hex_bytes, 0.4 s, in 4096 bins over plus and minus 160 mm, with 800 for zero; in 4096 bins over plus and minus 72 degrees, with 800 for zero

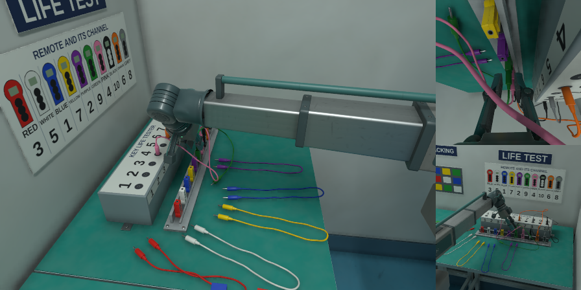R -83 451 726, 19 82 54, -95 0 32, 20. Base. Camera 538, -2 53 85, 100 4 0

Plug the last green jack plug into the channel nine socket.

6D772B6127FFAD37F1C99800800800
